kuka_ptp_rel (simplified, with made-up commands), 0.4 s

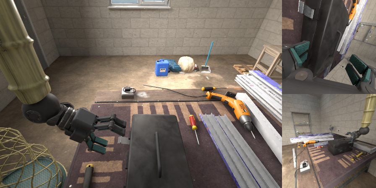R joints 155 22 -51 142 -10 50 -81, 418 -680 253, 53 -61 -59, 39 -44 81, 112. Torso joints 705. Camera 257 -936 654, 60 53 -59, 67 -74 1

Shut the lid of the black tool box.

PTP_REL {A1 0.07, A2 -0.09, A3 -0.01, A4 -0.11, A5 0.00, A6 -0.22, A7 0.06}
